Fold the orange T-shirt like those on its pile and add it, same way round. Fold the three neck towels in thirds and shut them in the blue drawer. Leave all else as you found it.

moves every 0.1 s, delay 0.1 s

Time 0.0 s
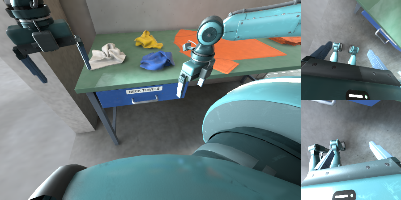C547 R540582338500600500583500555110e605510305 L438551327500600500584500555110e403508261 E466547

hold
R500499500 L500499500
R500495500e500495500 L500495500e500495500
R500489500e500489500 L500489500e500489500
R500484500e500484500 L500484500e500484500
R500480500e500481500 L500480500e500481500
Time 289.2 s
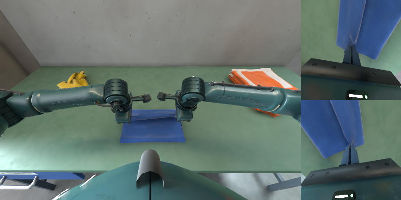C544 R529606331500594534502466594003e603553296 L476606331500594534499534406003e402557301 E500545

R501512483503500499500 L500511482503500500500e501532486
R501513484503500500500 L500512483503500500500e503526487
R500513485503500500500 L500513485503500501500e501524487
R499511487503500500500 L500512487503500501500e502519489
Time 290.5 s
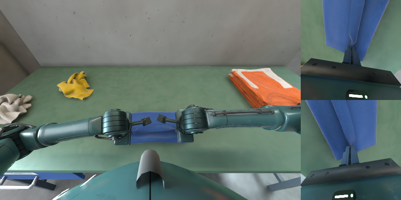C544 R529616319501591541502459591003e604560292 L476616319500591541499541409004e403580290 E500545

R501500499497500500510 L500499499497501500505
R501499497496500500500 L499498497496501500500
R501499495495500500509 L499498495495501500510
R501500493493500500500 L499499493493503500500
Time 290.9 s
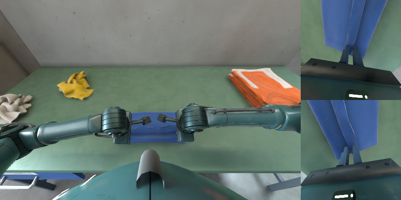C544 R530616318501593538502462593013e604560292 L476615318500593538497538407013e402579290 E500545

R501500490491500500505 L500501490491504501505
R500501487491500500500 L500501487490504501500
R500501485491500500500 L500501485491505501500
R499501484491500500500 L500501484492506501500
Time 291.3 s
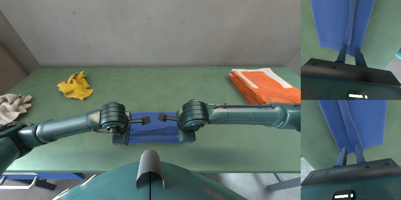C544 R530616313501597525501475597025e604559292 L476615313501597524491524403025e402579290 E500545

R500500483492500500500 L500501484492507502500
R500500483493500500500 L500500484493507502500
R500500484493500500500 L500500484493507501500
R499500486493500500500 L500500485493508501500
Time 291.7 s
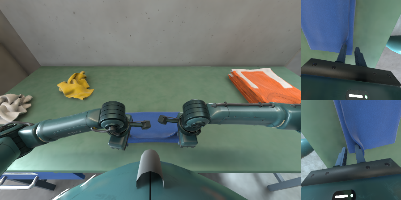C544 R530616307501599515501485599025e604560292 L476615307500599515482514403025e403579290 E500545

R499497489495500500500 L500497489495509501500
R500492492497500500500 L500491492497508501500
R500486495 L500486495499507501500e500491508
R500484497 L500484497500506500500e499484511
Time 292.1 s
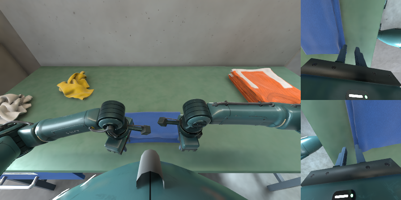C544 R530614302500600507501493600025e604559292 L475613302500600507470507405025e403579291 E500545

R500484498 L500485498500505500500e498481511
R500486499 L500486499500503500500e498482509
R500489499500500500505 L500489500500503500505e499485507
R500492499 L500492500e499487506
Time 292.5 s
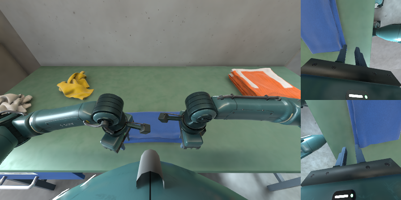C544 R530607301501600507501493600025e604556293 L476607301501600507463507407025e402571295 E500545

R500494500 L500495500e500491504
L500497500
hold
L500500500500501501500
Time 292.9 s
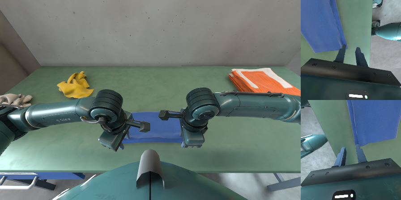C544 R530605301501600507501493600030e604555294 L476604301501600507461507408030e402567297 E500545

hold
L500500500500500500500
hold
hold
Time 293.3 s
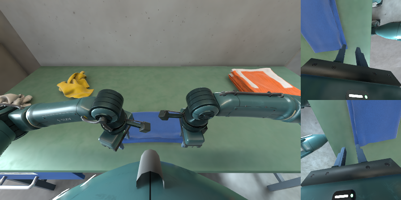C544 R530605301501600507501493600030e604555294 L475604301500600507461507408030e402567297 E500545

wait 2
L501501498498501499500
L504502496496502498500
L506502495495503497500e499498500
L508502493493505496500e498496501
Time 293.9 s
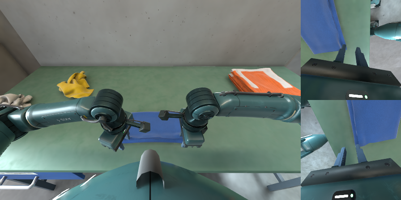C544 R530605301501600507501493600030e604555294 L477605299502600503459504409030e402567297 E500545

L510501491491506494500e497497500
L513501488490507492500e498498500
L516499487488507490500e497497500
L518497486486507488500e497497499
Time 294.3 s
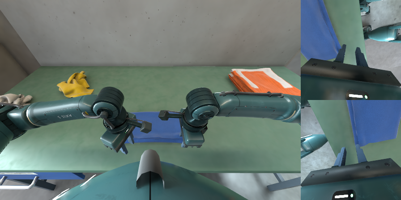C544 R530605301501600507501493600030e604555294 L481605296510599491452497412030e401566297 E500545

L521494487486507486500e498496500
L523491487486506483500e496496499
L526486489485504480500e496495499
L528480493485502478500e496496499
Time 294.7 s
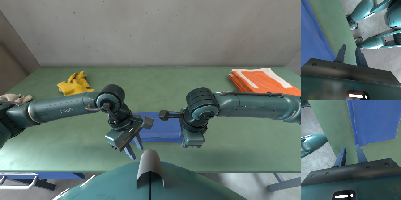C544 R530605301501600507501493600030e604555293 L489603290528591469442490419030e400565297 E500545

L530475499486499476500e496495499
L531471507487496474500e496496498
L531467517488492473500e496496498
L530464527490488472500e495496498
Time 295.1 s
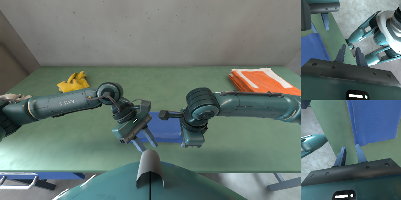C544 R530605301501600507501493600030e604555294 L503592289556567452439494421030e399563297 E500545

L528461540492483472500e496495499
L522461553494478474500e495495498
L514463566496474476500e494494498
L504468577497470478500e494496497
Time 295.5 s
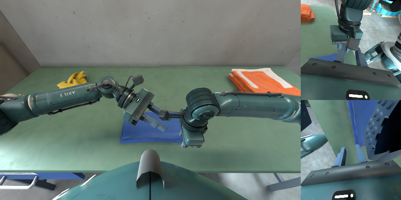C544 R530605301501600507501493600030e604555293 L515576306588532463460504408030e397560297 E500545

L494475588498465482500e494495497
L481483593498462487500e495494498
L469487594497461491500e495494498
L462487584492464492500e495497497
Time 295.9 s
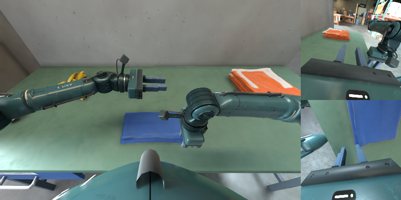C544 R530605301501600507501493600030e604555294 L513564343599505511511505401030e395557296 E500545

L459482572487467490500e496499497
L457482560483470488500
L455487552480473488500
L455495544479476489500e497500497
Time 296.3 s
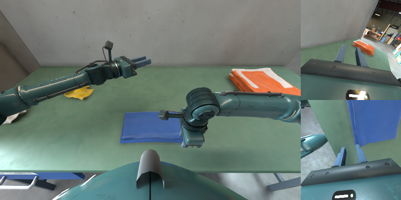C544 R530605301501600507501493600030e604555294 L493557378579500561560479423030e393555295 E500545

L457502536478478490500e498503497
L459509527476481491500e497501497
L463512519475484492500e498501498
L469514511475487492500e498501498
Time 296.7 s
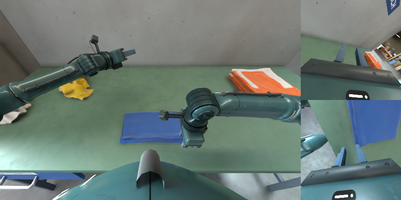C544 R530605301501600507501493600030e604555293 L477558392560513579574452452030e392555294 E500545

L474517504475490493500e498500498
L478518498476494494500e498498499
L482521493476496495500e497498498
L484525488476499497500e498499499
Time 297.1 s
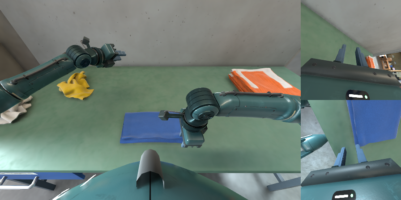C544 R530605301501600507501493600030e604555294 L464566394551541576572432489030e390555293 E500545

L486526485477501499500
L489524482479503499500
L492520480480504498500
L495515480482505498500
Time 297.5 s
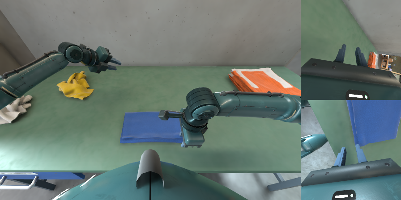C544 R530605301501600507501493600030e604555294 L458577387553562558571430510030e389554292 E500545

L497511480484506497500
L498507481487506497500
L498504482489506497500e498497499
L499502484490506496500e498496499
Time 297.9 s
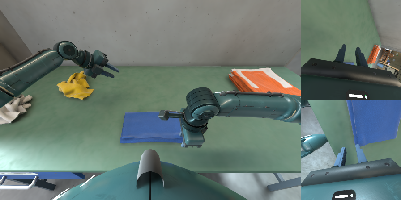C544 R530605301501600507501493600030e604555294 L457581378560570538569430520030e389554292 E500545

L500500486492505496500
L500500489494504497500
L500500492496503498500
L501500495497502499500
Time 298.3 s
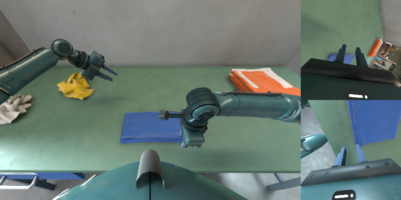C544 R530605301501600507501493600030e604555294 L457581373566571526567429523030e388554291 E500545

L501499497
L500499499
hold
hold
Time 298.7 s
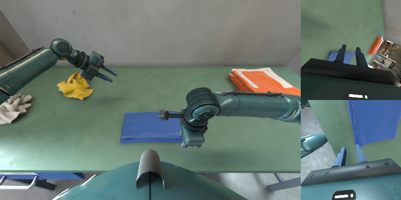C544 R530605301501600507501493600030e604555294 L457581372567571524567429523030e388554291 E500545

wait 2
B500503500
B500506500
B500510500
B501514500
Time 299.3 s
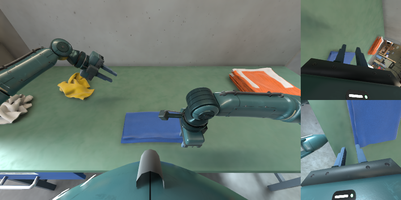C544 R530605301501600507501493600030e605555294 L457581372566571524567429523030e389554291 E500545

B502517500
B502520500
B501523500
B501526500
